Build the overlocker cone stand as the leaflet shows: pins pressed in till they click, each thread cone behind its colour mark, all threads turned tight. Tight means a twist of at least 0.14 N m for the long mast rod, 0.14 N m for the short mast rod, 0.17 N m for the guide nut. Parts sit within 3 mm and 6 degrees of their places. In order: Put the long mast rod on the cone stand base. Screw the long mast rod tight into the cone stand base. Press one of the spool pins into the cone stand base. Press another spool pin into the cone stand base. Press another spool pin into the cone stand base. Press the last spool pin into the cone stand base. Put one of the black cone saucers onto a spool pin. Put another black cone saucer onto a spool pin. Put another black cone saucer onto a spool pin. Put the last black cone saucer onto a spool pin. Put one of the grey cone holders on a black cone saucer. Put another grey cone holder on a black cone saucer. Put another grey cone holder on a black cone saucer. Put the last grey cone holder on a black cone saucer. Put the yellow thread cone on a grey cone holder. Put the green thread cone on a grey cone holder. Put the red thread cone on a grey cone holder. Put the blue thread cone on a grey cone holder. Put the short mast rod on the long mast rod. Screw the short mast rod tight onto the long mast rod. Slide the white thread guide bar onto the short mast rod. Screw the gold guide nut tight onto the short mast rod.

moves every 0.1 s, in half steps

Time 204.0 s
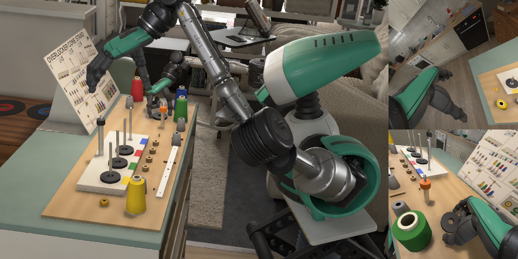C525 R483686675516593467411499455041t516507624i515583626m507544574r490540566l479539560e573640676 L468594499500600500599500515096t515512623i521394624m504394625r487393622l472396602e541603464

R498502499500500500500i500495500
hold
Rt499505500i500495500
Rt499505500i500495500
Ri500495500
Ri500495500
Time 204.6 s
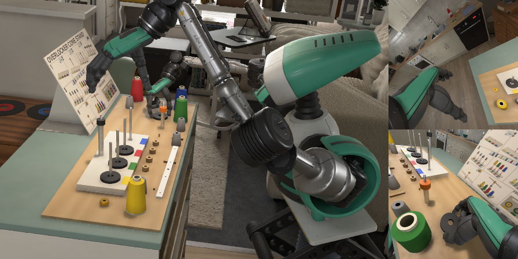C525 R483686675516593467411499455036t515510624i515579626m507544574r490540566l479539560e573640676 L468594499500600500599500515096t515512623i521394624m504394625r487393622l472396602e541603464

Rt499505500i500495500
Rt499500500i500494500
Rt500503500i501496499l500500499
Rt500508500i501492499m500500499r500500498l500501498
Rt500513499i501489498m500500497r500500497l501500497
R503496500t500513499r500500497l501500497
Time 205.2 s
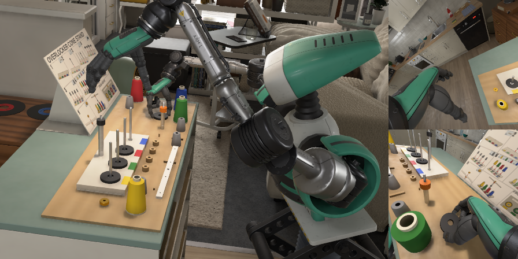C525 R483686675516593467411500455033t516511624i515576625m507544572r490540564l479539558e573640676 L468594499500600500599500515096t515512623i521394624m504394625r487393622l472396602e541603464

R501470498500506500500t500513499i501488498m500500497r500500497l501501497
R500440497499512502500t500513499m500500497r500500497l501500497
R497418490499518502500t501513499m500500497r500500497l500500498
R494414478500520500500m500500497r500500497l500500498
R489420464500522500500
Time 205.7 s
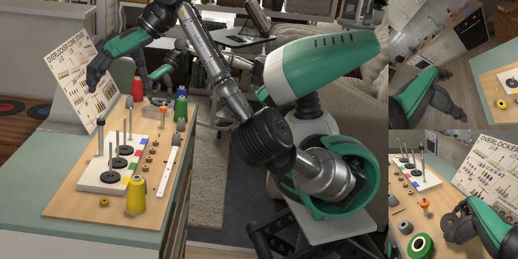C525 R482669672511593465406499467033t515512624i515576625m507544567r490540560l479540554e577638676 L468594499500600500599500515096t515512623i521394624m504394625r487393622l472396602e541603464

R484426452500524500500m500500497r500501497l500501498e510502500
R477432435500528500500
R473440419500530500500m500500497l500501498
R471448410500530500500
R470458404497528500500m500501498r500501499l500501499
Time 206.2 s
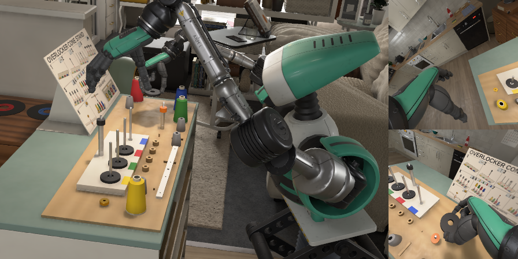C525 R475653652502593463400499492033t515512624i515576625m507544563r490541557l478541551e577638676 L468594499500600500599500515096t515512623i521394624m504394625r487393622l472396602e541603464

R467466402497528500500
R465472401500526500500
R466474399500526500500r499502499
R468474400500526500500
R469478406499528502500
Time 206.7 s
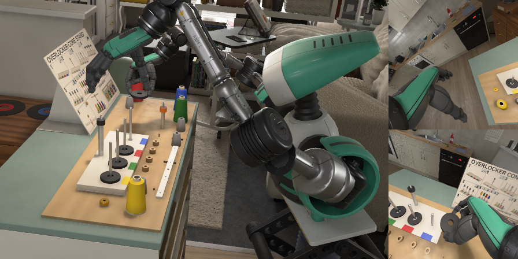C525 R465646627493593464401499515033t515512624i515576625m507545563r490543556l478542551e564639674 L468594499500600500599500515096t515512623i521394624m504394625r487393622l472396602e541603464

R471486413499530502500e430502479
R478504433500524500500e448498483
R487516455500516500500
R494518478
hold
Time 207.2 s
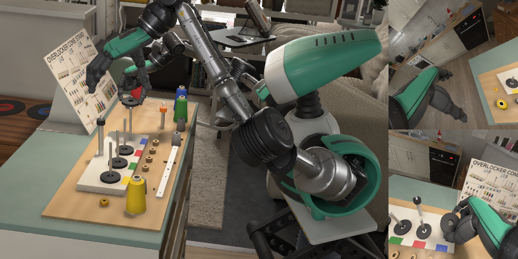C525 R461647614487593465405498531033t515512624i515576625m507545563r490543556l478542551e553639671 L467594499500600500599500515096t515512623i521394624m504394625r487393622l472396602e541602464

hold
hold
R503512500t503513499
R504526498
R503540500
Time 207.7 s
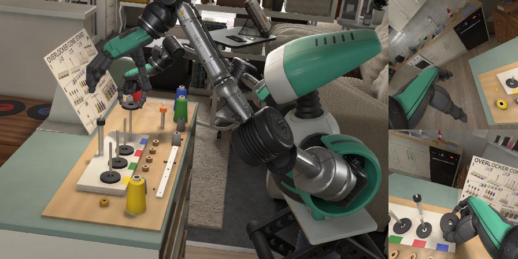C525 R461651614487593465405498530033t517512625i515576625m507545563r490543556l478542551e554640671 L468594499500600500599500515096t515512623i521394624m504394625r487393622l472396602e541602464

R502550501
R503566500t500513498
R503580500
R502584501
R502578501
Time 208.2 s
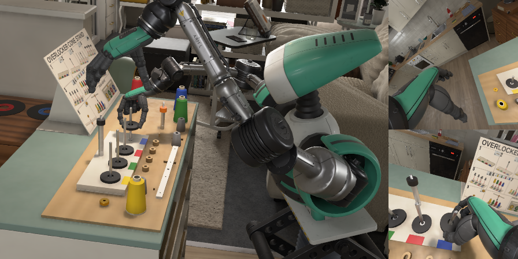C525 R461670614487593465405498530033t516512624i515576625m507545563r490543556l478542551e559641673 L468594499500600500599500515096t515512623i521394624m504394625r487393622l472396602e541602464

R501562498
R500544500
R500522500
hold
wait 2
R502500501
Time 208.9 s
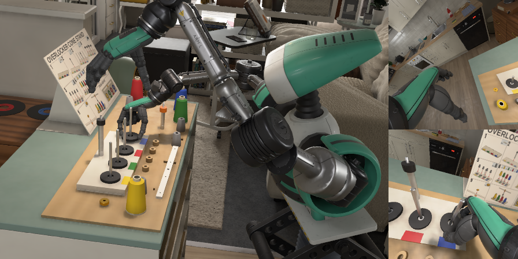C525 R461678614487593465405498530033t516512624i515576625m507545563r490543556l478542551e560641673 L468594499500600500599500515096t515512623i521394624m504394625r487393622l472396602e541602464

R502502501
R502506501
R500508500
R501506498
hold
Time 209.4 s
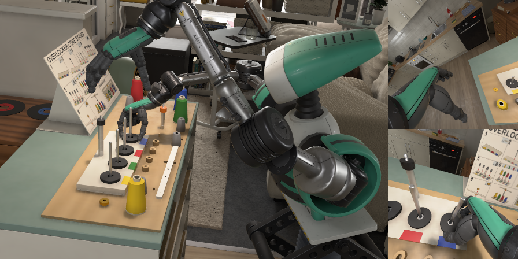C525 R461679614487593465405498530033t516512624i515576625m507545563r490543556l478542551e561641673 L468594499500600500599500515096t515512623i521394624m504394625r487393622l472396602e541602464

Rt499513499
hold
Rt500510499i501491499
Rt501503500i500497500
Rt501500500i500501500
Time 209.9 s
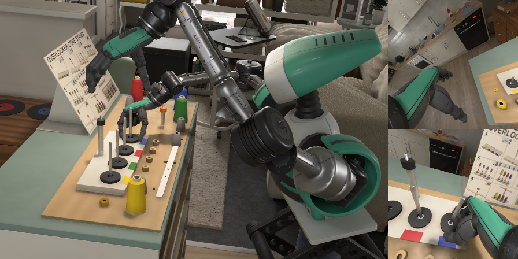C525 R461679614487593465405498530034t515512624i515577626m507545563r490543556l478542551e561641673 L468594499500600500599500515096t515512623i521394624m504394625r487393622l472396602e541602464

Rt501499500i500501500
Rt501498500i500502500
Rt501497500i500502500
Rt500495500i500507500m500500502r500499501l500499501
Rt499495500i500509500m500499506r500499502
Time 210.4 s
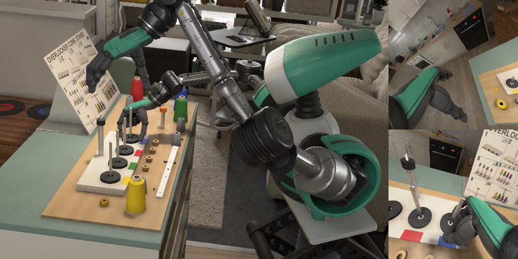C525 R461679614487593465405498530040t516508624i515581626m507545563r490543556l478541551e561641673 L468594499500600500599500515096t515512623i521394624m504394625r487393622l472396602e541602464

Rt499497500r500498506l501498505
Rm500500506r500499504l501499504
Rt499501500m499500506l501498504
Rr500498503l500500504
Rm500500503r500498503
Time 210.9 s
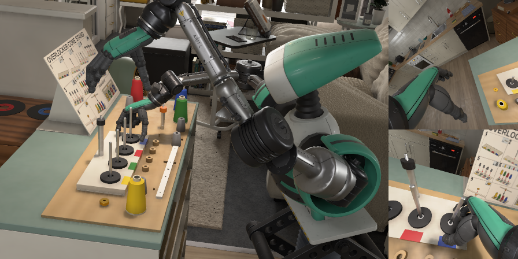C525 R461679614487593465405498530045t515506624i515588626m506544573r490540562l478539557e561641673 L468594499500600500599500515096t515512623i521394624m504394625r487393622l472396602e541602464

Rr500499503
Rl501500501
R500494500t500503500i500498500r500501502
R500466500t500508500i500493500
R500436500t500512500i500489500
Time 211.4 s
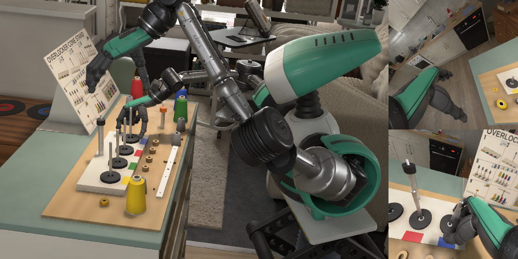C525 R461675614487593465405498530037t515511624i515583626m506544574r490540566l479539559e561641673 L467594499500600500599500515096t515512623i521394624m504394625r487393622l472396602e541602464

R500416500t500511500i500489500
R501408498t500501500i500497500
R500406500t500503499i500495499m500500499r500500499
R501408496t500499500i500497500m500500501r500500501
R503418480503494500500t500503500i500496500
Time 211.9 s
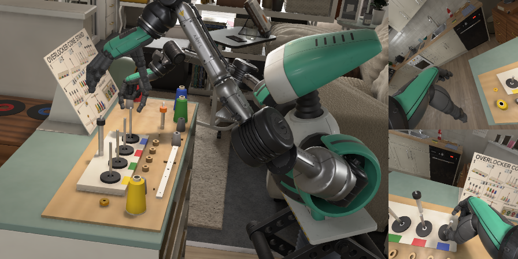C525 R462652613487593465405498530026t515518624i515574625m507544574r490540566l479539559e555640672 L468594499500600500599500515096t515512623i521394624m504394625r487393622l472396602e541602464

R507432458506486499500t500503500m500500501r500500501e452490481
R513464430510478500500i500497500e451490478
R520494407513472500500t501507499i501492498m500500497r500501498l500500498e449496474
R523520394511472498500t500499500i500499500m499500500r500500499l500500501e447502470
R524530393510474500500t500503500i500497500m500500499l501500500e447504467
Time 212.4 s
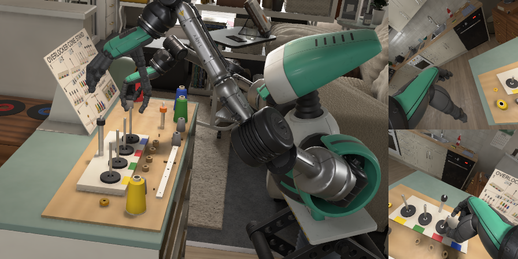C525 R466648592495596471400497509019t515522624i516569625m506544573r490540565l479539559e542639665 L468594499500600500599500515096t515512623i521394624m504394625r487393622l472396602e541602464

R524536395508476499500t500499501i499504501m500500502r500500501l500500501e447506464
R524538395508478499500m500500501
R523538394507480500500
R523538394507480500500
R524540395507478500500
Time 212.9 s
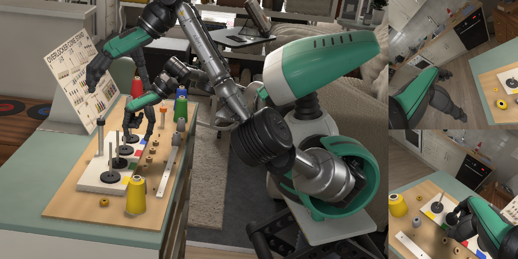C525 R472658564500598479401498489020t515522624i515572625m506544574r490540566l478539560e527641654 L468594499500600500599500515096t515512623i521394624m504394625r487393622l472396602e541603464

R525540398508478499500e449506438
R520542407508478499500e456504442
R517542422507480500500
R514546443504484501500
R508540463503490502500
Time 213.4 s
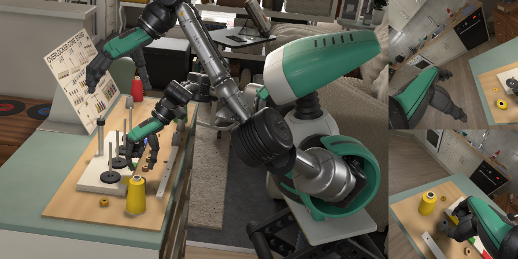C525 R476669544503599486404499472020t515522625i515572625m506544574r490540566l478539560e517644640 L467594499500600500599500515096t515512623i521394624m504394625r487393622l472396602e541603464

R505526484502494501500
R504508495
hold
hold
R500512500
R500526500
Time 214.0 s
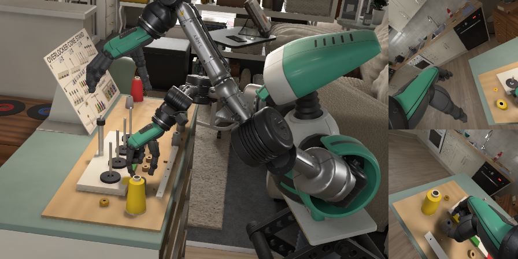C525 R477672543503599486404499471020t515522625i515572625m506544574r490540566l478539560e516646638 L468594499500600500599500515096t515512623i521394624m504394625r487393622l472396602e541603464

R500530500
R502524501
R502514501
hold
hold
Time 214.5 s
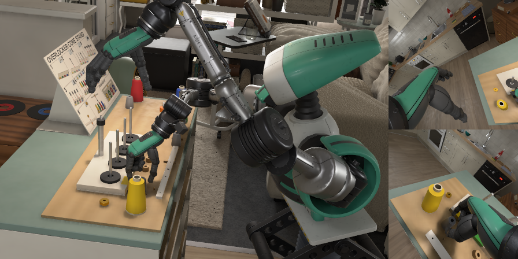C525 R477678543503599486404499471020t515522625i515572625m506544574r490540566l478539560e517648639 L468594499500600500599500515096t515512623i521394624m504394625r487393622l472396602e541603464

hold
Rt500506500i500495500
R500498500
Ri500494500
Rt500505500i500494500
Rt500504500i500494500
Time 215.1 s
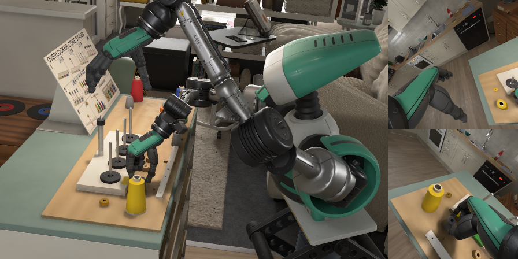C525 R477678543503599486404499471011t515528625i515565626m506544574r490540566l478539560e517648639 L468594499500600500599500515096t515512623i521394624m504394625r487393622l472396602e541603464

Rt500501500i500498500
Rt500505498i501493498m500500499r500500499
Rt501511496i502488496m500500497r500500497l501500497
Rt501515495i502486495
Rm500500497r500500497
